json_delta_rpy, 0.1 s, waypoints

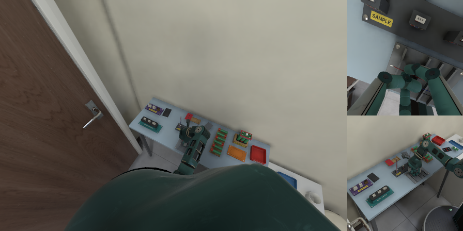R 337 -302 18, 10 3 -99, -94 -31 -10, 9, tips 0 22 121, 6 3 151, -8 5 151. Base. Head -35 55. Camera 89 -41 824, 47 -33 -82, -57 -82 0

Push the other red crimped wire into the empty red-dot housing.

{"arm": {"position": {"x": -0.1, "y": 0.8, "z": -0.9}, "rotation": {"roll": 0.1, "pitch": 0.3, "yaw": -0.4}, "grip": 0.00, "thumb": {"thumb_x": 0.0, "thumb_y": 0.9, "thumb_z": -1.9}, "index": {"index_x": -7.0, "index_y": -4.0, "index_z": -4.0}, "middle": {"middle_x": 2.0, "middle_y": -1.0, "middle_z": 0.7}}, "base": {"forward": 0.3, "left": 0.0, "turn_left": 0.0}, "head": {"pan": 0.7, "tilt": 0.0}}
